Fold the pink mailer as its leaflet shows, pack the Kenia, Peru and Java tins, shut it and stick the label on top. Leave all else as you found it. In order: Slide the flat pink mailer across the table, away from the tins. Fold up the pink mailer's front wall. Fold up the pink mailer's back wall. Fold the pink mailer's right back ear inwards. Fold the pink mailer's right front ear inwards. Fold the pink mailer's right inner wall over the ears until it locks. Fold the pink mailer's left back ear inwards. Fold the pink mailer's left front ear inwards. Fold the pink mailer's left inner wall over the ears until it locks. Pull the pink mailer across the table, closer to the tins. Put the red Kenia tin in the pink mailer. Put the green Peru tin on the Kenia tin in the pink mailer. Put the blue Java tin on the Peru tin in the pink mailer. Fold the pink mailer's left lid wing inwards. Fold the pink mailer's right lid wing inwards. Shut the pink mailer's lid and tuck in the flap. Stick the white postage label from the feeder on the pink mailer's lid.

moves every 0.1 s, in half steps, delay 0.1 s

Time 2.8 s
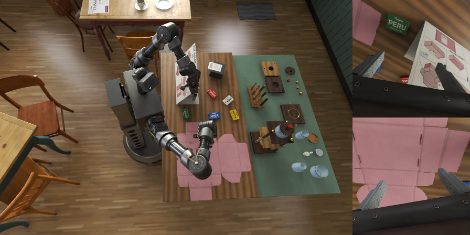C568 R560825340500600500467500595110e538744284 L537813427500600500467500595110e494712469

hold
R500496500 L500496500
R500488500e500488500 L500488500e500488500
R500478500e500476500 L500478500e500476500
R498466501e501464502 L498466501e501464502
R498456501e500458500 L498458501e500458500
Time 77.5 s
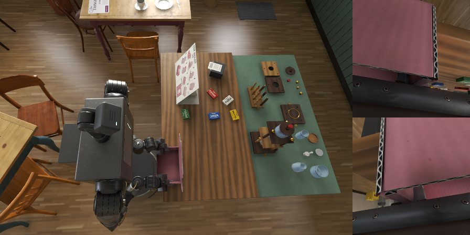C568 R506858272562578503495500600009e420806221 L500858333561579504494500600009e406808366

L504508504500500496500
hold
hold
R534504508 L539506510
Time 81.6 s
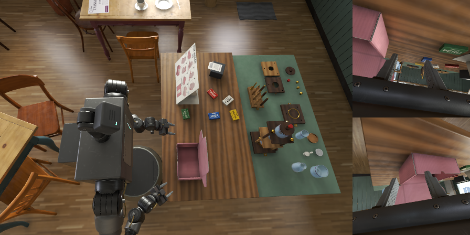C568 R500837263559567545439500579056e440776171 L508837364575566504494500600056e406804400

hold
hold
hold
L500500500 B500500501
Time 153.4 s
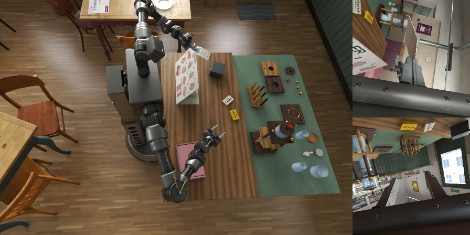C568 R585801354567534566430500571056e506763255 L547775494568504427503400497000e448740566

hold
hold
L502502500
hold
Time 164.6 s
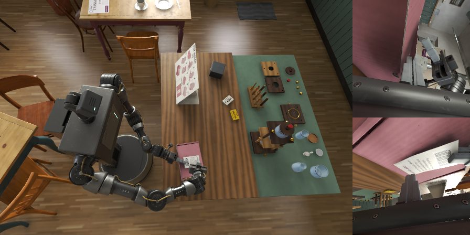C568 R549838307512577563402500518000e482768246 L529842304593512464513401500000e433834383

R498520500 L494498489e507498495
R498526500 Le510498497
R500524500
R500522500
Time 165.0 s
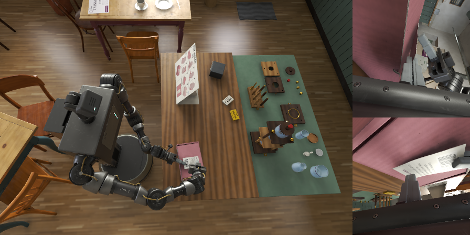C568 R548841307512577563402500518000e482770248 L528842302593512464513401500000e434834382

R500520500 L498500500
R500512500
R500512500 L498500500500500500514
L498494500
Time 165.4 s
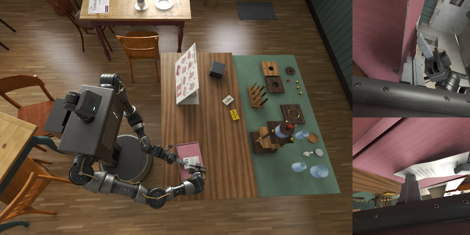C568 R549843307512576564402501518000e482771249 L528842302593512464513401500000e435833382

L498488500
hold
L498498498
L487502496
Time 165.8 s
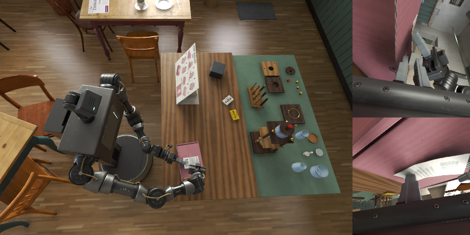C568 R549843307512576564402501518000e482771249 L528840303593512464513401500014e435834382

L471500494e488504502
L450492491e478506501
R496510501 L441482496500500500540e477506507
R482496499 L447468526500500500540e478510529
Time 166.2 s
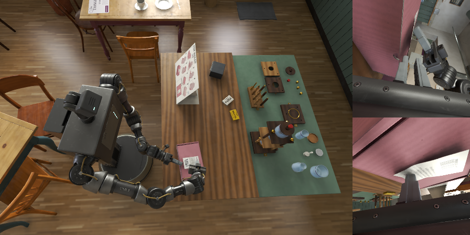C568 R549843307512576564402501518000e482771249 L520839301592512464513401500014e432834383

R465482495 L462456560500500500540e482514557
R456482492 L469448579500500500540e481514567
R459494494 L468446577500500500530e481510563
R471516496 L479464551
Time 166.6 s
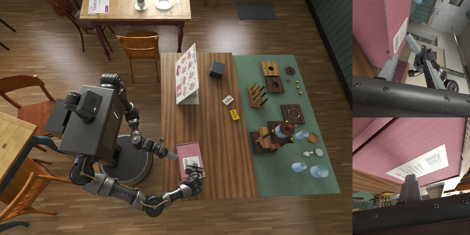C568 R542841305512577563402500519000e479773240 L512830313592513464514401500060e427837392

R488526498 L495486521
R498522498
R496508499
R481494497
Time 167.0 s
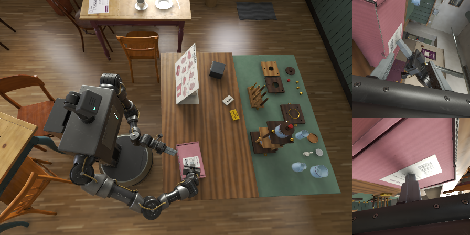C568 R540844305512576564402501518000e476775237 L510827317592513464514401500069e426837397

R465482493e482494460 L500500500
R456482492
R456496492
R469516496
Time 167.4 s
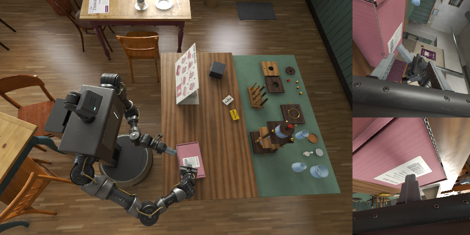C568 R533841304512577563402501519000e473775230 L510827317592513464514401500069e426837397

R488524500
R498520500
R500506500
R500484500
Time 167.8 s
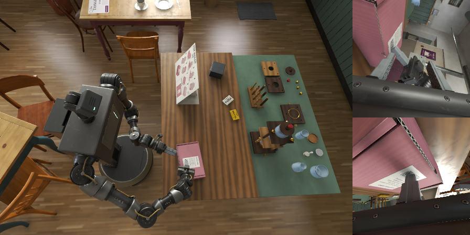C568 R530844304512576563402501518000e470778228 L510827317592513464514401500069e426837397

R499458496500500502540
R505438479500500500540
R506440457500500500540
R510440444500500500540
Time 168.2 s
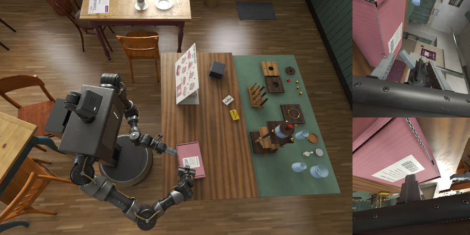C568 R530836301512577563402500519005e470774226 L510827317592513464514401500069e426837397

R508442442500500502540
R510442444500500500540
R509448448500500500530
R505464467
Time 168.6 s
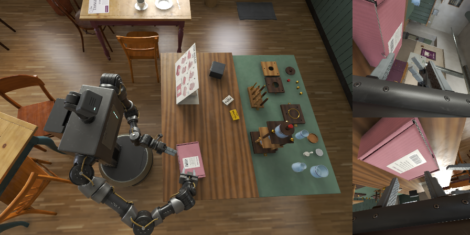C568 R533823288512576563402500519069e468765218 L510827317592513464514401500069e426837397

hold
hold
hold
hold
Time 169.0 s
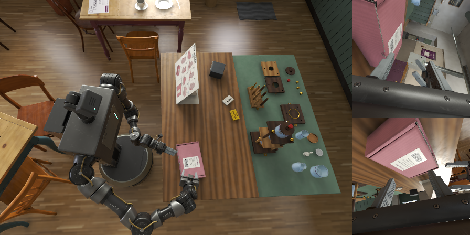C568 R533821286512576563402500519071e468763217 L510827317592513464514401500069e426837397

hold
hold
hold
R500500500
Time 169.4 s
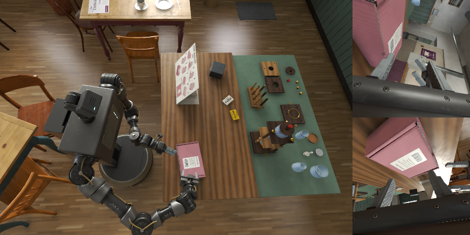C568 R533821286512576563402500519071e468763218 L510827317592513464514401500069e426837397

hold
hold
hold
hold
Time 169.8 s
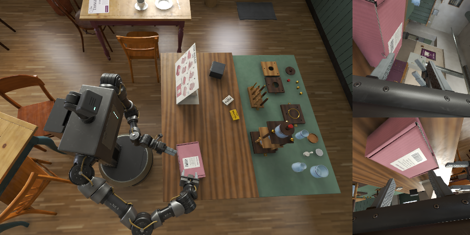C568 R533821286512576563402500519071e468763218 L510827317592513464514401500069e426837397

done
